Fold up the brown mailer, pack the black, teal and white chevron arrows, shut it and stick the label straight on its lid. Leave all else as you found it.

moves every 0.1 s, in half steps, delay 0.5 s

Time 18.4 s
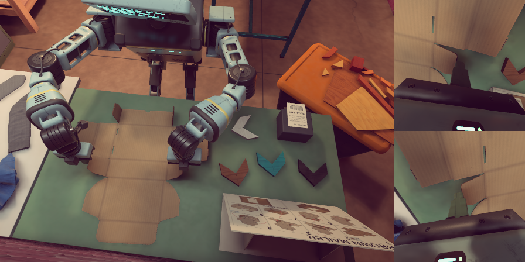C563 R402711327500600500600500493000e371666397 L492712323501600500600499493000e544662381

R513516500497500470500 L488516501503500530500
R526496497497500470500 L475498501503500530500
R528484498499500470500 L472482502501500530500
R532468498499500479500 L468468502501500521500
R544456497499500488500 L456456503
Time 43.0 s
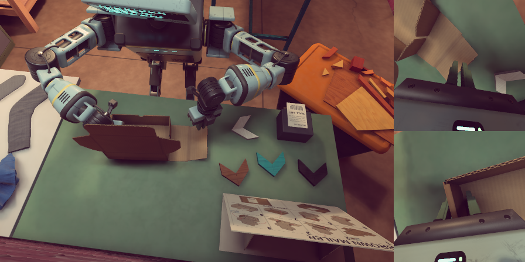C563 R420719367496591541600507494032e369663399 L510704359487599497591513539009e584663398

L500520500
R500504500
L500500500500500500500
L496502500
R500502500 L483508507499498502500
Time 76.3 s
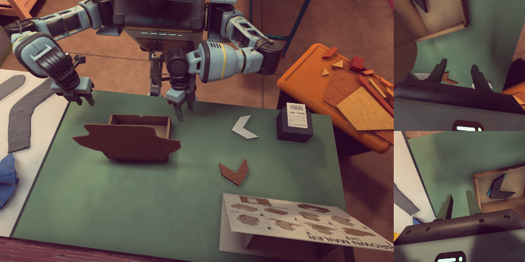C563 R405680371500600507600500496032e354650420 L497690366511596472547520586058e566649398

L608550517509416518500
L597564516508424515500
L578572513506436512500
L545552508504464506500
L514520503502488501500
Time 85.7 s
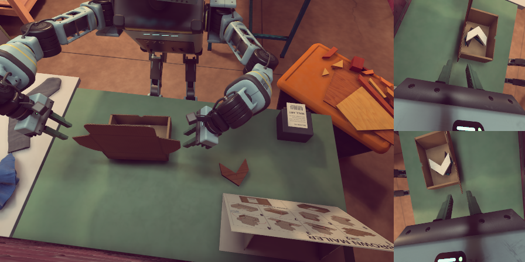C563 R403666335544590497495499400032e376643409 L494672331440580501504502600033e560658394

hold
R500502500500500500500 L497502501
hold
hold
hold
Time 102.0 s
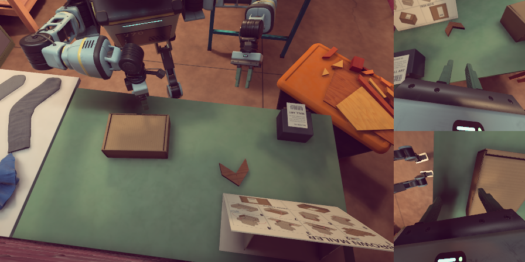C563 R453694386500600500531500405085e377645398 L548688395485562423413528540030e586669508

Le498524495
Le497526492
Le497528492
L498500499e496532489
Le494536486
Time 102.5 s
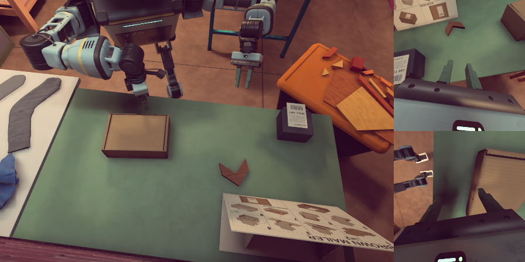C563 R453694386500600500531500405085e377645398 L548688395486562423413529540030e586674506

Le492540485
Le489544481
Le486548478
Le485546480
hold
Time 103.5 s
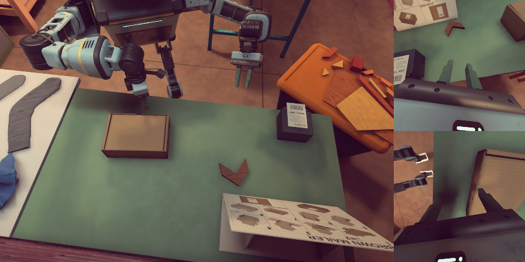C563 R453694385500600500531500405085e377645398 L548688395485562423413529540030e582693499

L607490512490538451500
L607490512490538448500
L607492512490538448500
L607492512490536451500
L606490511490536451500
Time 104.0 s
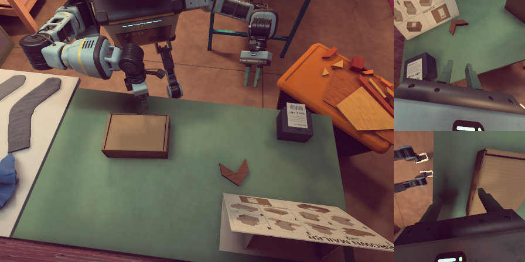C563 R453694386500600500531500405085e377645398 L560687396487562423426546550030e583690504

L606492511491536449500
L599492512490534451500
L563496508495522469500
L523498502499508488500
hold
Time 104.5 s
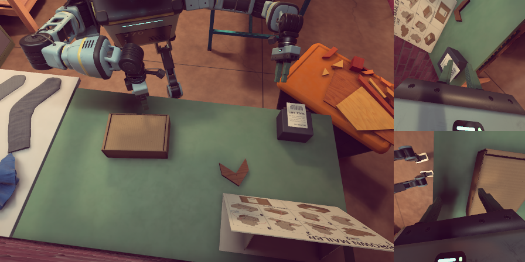C563 R453694386500600500531500405085e377645398 L590685400488560421474575561030e585683513

L500500500
hold
hold
L503538488488500501500
L505574476477500502500
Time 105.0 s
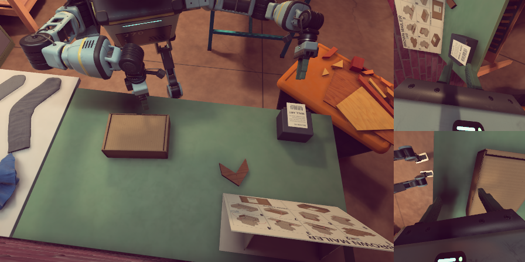C563 R453694385500600500531500405085e377645398 L607683401488559420508581558030e585684509

L508590466473498505500
L507580459476498504500
L500560440483498503500
L494536426
L493514441
L495506469498500499500
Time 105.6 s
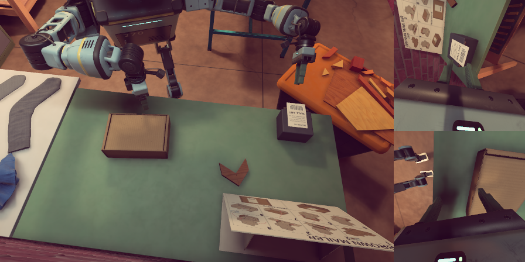C563 R453694386500600500531500405085e377645398 L607691399488552416508585552030e584688512

hold
L498500499
L500500500
L500500500500500500470
hold
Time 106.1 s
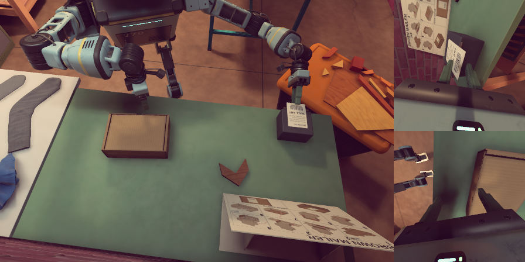C563 R453694385500600500531500405085e377645398 L607705384488541410505591541030e580700501

hold
hold
L500504500503500499500
hold
L501516503
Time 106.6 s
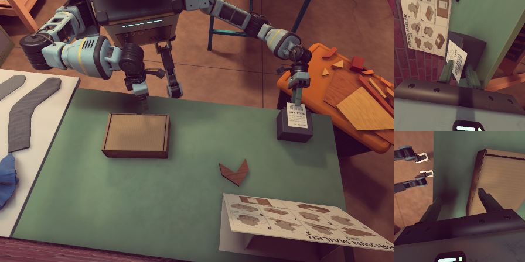C563 R453694385500600500531500405085e377645398 L607705383488540409505592540030e579701500

L501506503507500499500
L502492505510500498500
L501468512512500499500
L503438517510500498500
L504418524510500498500
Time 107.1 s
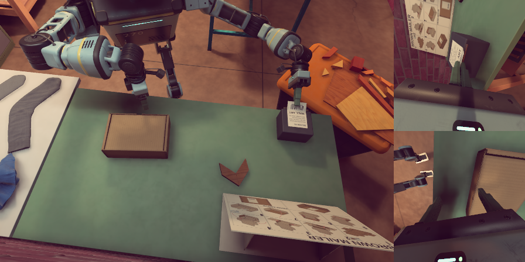C563 R453694386500600500531500405085e377645398 L607703382488538408505592538000e580701500

L504416524510500498500
L503440517507500499500
L500470509
L501490503
hold
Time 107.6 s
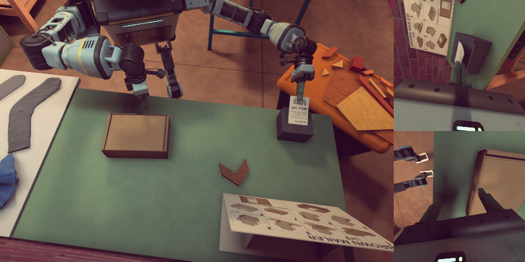C563 R453694386500600500531500405085e377645398 L607694385489545411505589545000e581696500

hold
hold
hold
hold
R500492500e501504498 L500492500
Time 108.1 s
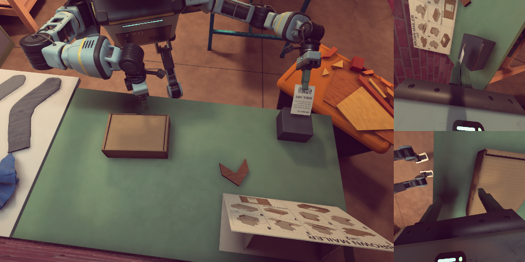C563 R453694386500600500531500405085e377645398 L608683388489549413506587548000e583689499

R500480500e502504496 L500480500e500478504
R500466500e501494498 L499466502498500499500e499464506
R501458503e502480501 L499456502e500454504
R501450503498500499500e504474502 L500448500e498452499
R500444500e505470504 L502442501e498450495
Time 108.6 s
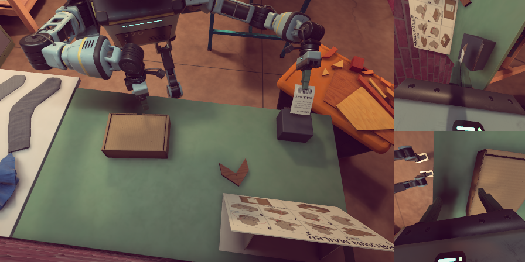C563 R453694386500600500531500405085e377645398 L608683388489549413506587548000e583689499

R501448498e505466504 L500448500e499454497
R500460500e505470504 L500460500e498462499
R500464500e503472504 L500464500e497464501
R500462500e502468505 L500462500e497462501
R500464500e502470505 L500464500498500499500e497464501
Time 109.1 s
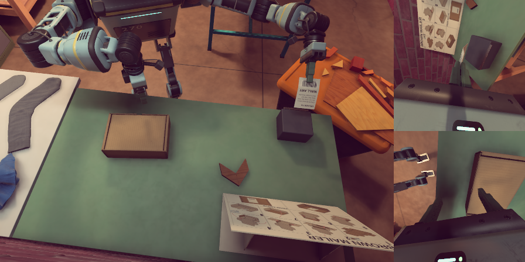C563 R453682386501600499531499405085e378642398 L608671388489548413506588547000e583679499

R500462500e502468505 L500462500e497460501
R500460500e501464507 L500458500e497456501
R499460502e503464508 L500458500e496456500
R499460502e503462508 L499460502e496454500
R500458500e504460511 L500460500e495452502
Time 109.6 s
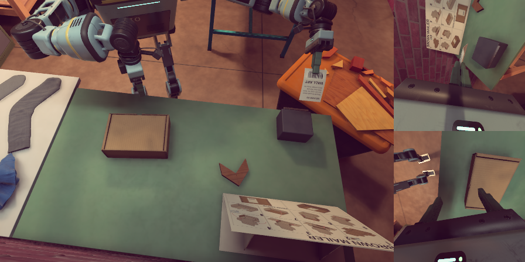C563 R453671386501600499531499405085e379633399 L607659388489548413506588547000e583668499

R501458498e504460511 L500460500e495450502
R500466500e505466513 L500468500502500501500e493454501
R500476500e502468514 L502478501e492456503
R500492500502500501500e503486508 L501496498502500501500e493472501
R501506498 L501508498e498490499
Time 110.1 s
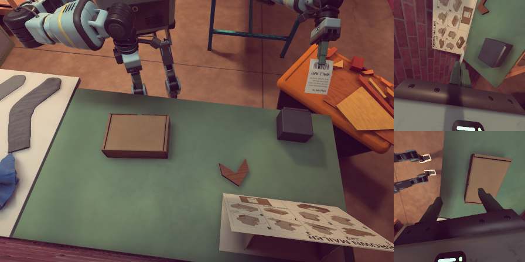C563 R453660386501600499531499405085e379624401 L607648388489547412507588547000e582656499

L501510498502500501500
hold
L499492502
hold
B503501500
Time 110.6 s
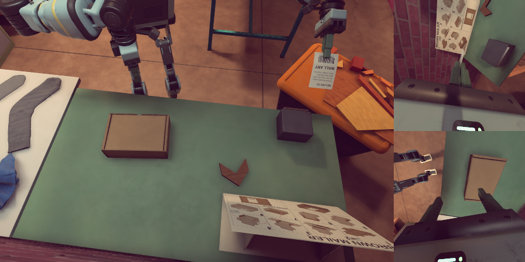C563 R453654386500600500531500405085e380615404 L607642388489548413506588548000e580645499

B514505500
B529511499
B541515499
B543516499
B537514500
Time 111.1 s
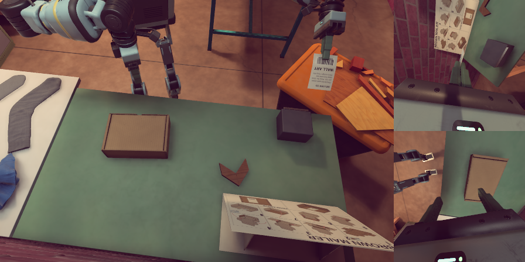C563 R453654386500600500531500405085e380616404 L607643388489548413506588548000e580645499

B522508500
hold
hold
hold
hold
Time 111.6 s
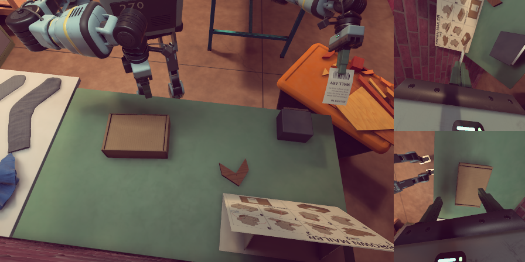C563 R464654369500600501531501405085e389616391 L618644371488549413506587548000e589645486

hold
hold
hold
hold
hold
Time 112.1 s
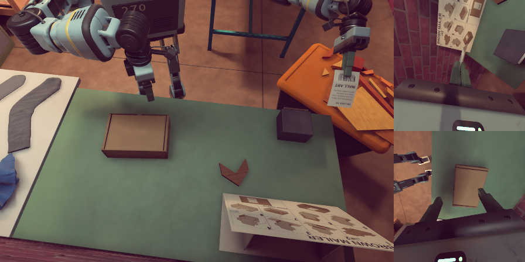C563 R465653368500600500531500405085e393616386 L619642370489548413506588548000e592645481

hold
hold
Le506482510
Le509470518
Le509468518
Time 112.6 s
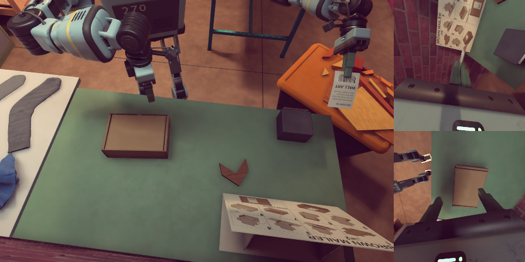C563 R465654367500600500531500405085e393616386 L620643370489548413506588548000e592645481

Le506472514
L502500501e506474512
Le505476509
Le504476511
L500500500e503478508
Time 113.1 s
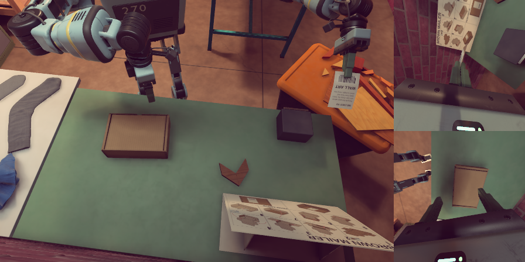C563 R465654367500600500531500405085e393616386 L620643369489548413506588548000e593642483

Le503476508
Le502476505
Le501478507
Le500476509
hold
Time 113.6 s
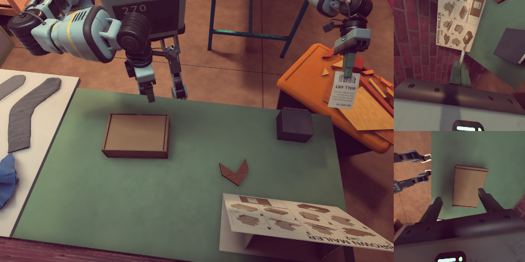C563 R465654367500600500531500405085e393616386 L620643369489548413506588548000e595635486

L500498500e499480506
R500500500 Le499476502
Le499478502
Le499480502
Le499482502
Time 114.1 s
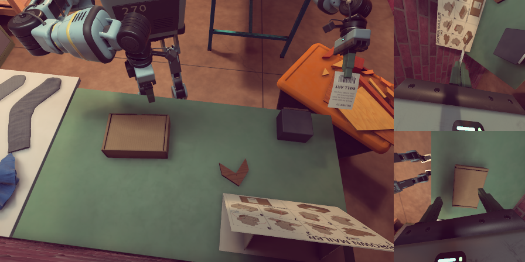C563 R465654367500600500531500405085e393616386 L620643369489548413506588548000e595629487

Le498482504
Le498476499
Le497478501
Le498476499
Le498480499
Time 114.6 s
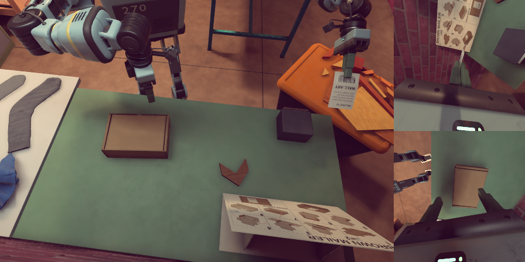C563 R465654367500600500531500405085e393616386 L620643369489549413506587548000e595623488

L498498499499500502500e498480499
Re500498500 Le496476498
Le494474495
Le495480497
Le494476495
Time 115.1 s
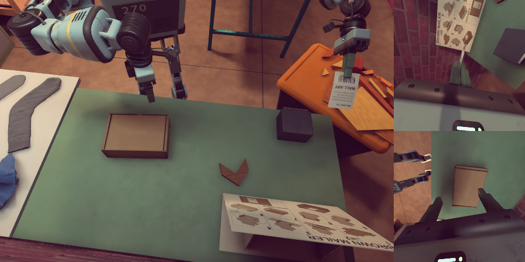C563 R465654367500600500531500405085e393616386 L620643369489549413506587548000e595618488

Le493476497
hold
hold
hold
hold
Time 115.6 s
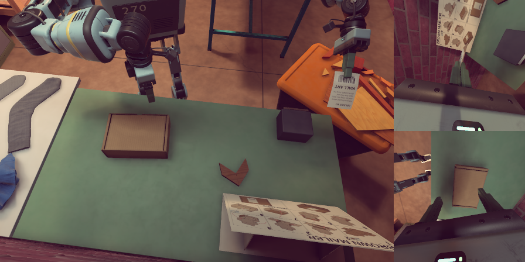C563 R465654367500600500531500405085e393616386 L620643369488548413506588548000e594612487

R494494490502504501476e496488503 L448486497e500494522
R486486478503506499460e494476504 L395470496500498500500e501484538
R482482473503508499460e494478504 L369458494e497476534
R479486474504508500460 L372462493500498500500e493470519
R478492472504510500460 L379480492500498500500e493476505
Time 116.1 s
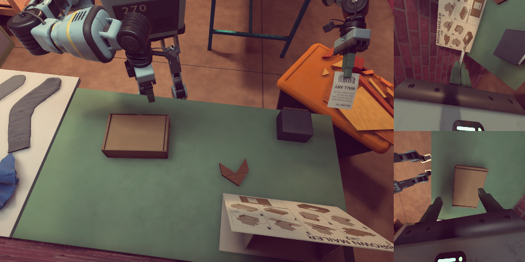C563 R465654367500600500531500405085e393616386 L620643369489548413506588548000e593609487

R475496468503510499460 L386492491e493478497
R463514462504514502500 L390508493500498500500e494486486
R447528454504520502500 L393510492e495494478
R434546448506524501500 L393520492502498501500e501516470
R427556444504524500500 L385520489499496502500e503528457
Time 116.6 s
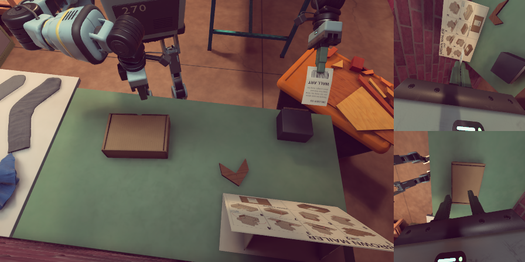C563 R461651362500600503525503403032e391612387 L592635368490548413506588548000e592604493

R423570447502524501500 L380524491e500534445
R426582455499518502500 L376520491500496500500e492528429
R432596467495510502500 L374522490500496500500e481512420
R439604479488500501500 L372520489e466496410
R452598490486496502500 L372524489e453488404
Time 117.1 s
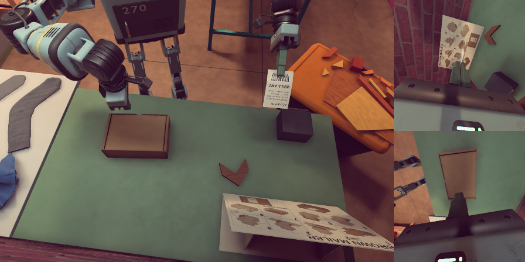C563 R448657350501600508508508401000e385615386 L562638367492549413505587549000e591602489

R475552497 L372520489500498500500e442484399
R494518499e491506505 L371524491e430490397
L373526492500498500500e418496398
L374524490497496501500e408500402
L374530490e393496408
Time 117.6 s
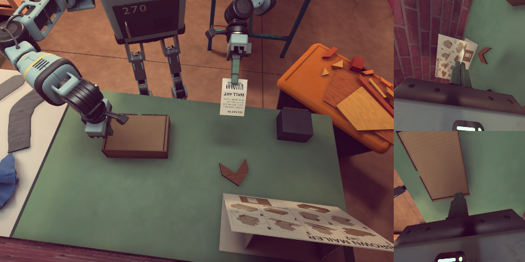C563 R430682340500600503498503400000e372627387 L528645364494549413504587549000e587606469

L376534491500498500500e388496419
L381548489500498500500e389518426
L388564488500498500500e390542433
L393570486500498500500e391548445
L395576487500498500500
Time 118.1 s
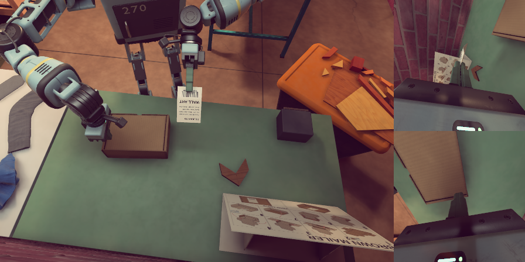C563 R428687340500600500499500400000e369630388 L493652362496548413502588548000e567604442

L394580489500498500500
L410568489
L447540494
L486512497500500500500
L503500499
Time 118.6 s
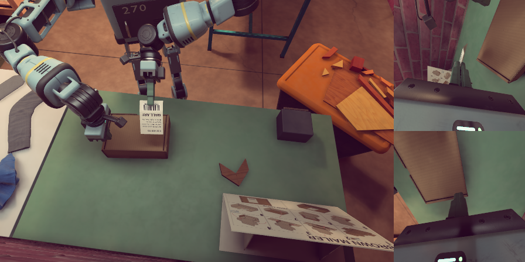C563 R428687340500600500499500400000e369630388 L462667358498549413501587549000e537610423

hold
L500500500
hold
hold
L495530506498502499500
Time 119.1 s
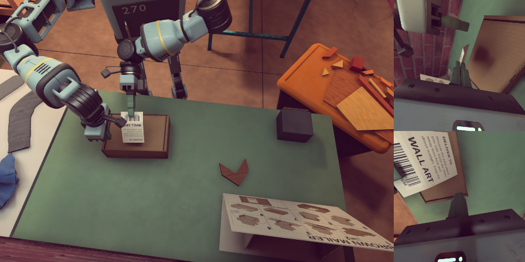C563 R428687340500600500499500400000e369630388 L447678357499548413500587548000e518622417

L490558511496504500500
L491564514496504500500
R502500501 L498552513494502499500
R521508503 L500548518494500499500
R539516506 L500546522493500501500e487530500
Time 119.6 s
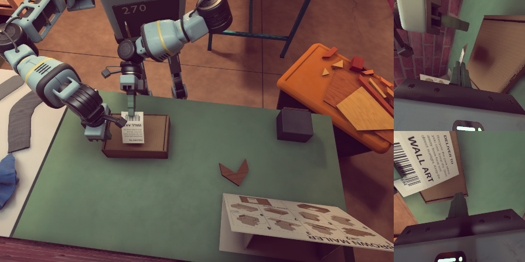C563 R428687340500600500499500400000e369630388 L447679357499548412500588548000e518622417

R547522508 L502540523493500501500e487522500
R546522507500502500500 L502532523494500499500e484510501
R547520509 L500522518e484502501
R543518508498502499500 L499512511e491498500
R531518504 L500508504e496500500
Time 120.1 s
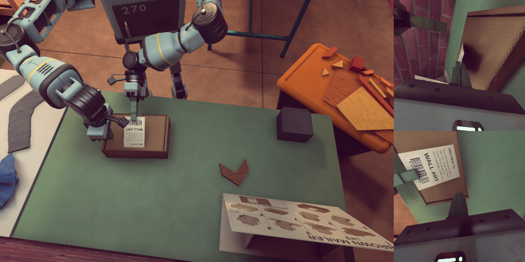C563 R431688340500600500499500400000e370630388 L445694361497544410502590544000e515632417

R517512502
hold
hold
hold
hold
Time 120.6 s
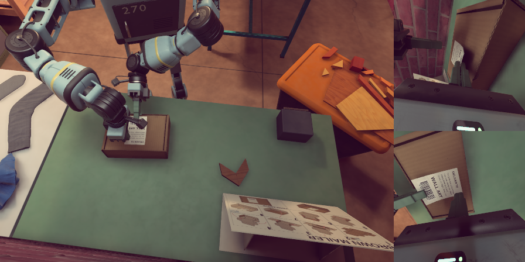C563 R443693342500600500497500400000e379633386 L446701365497540409502591540000e512635417

R510530503
R517556506
R513554506
R504530500
R500514500
hold
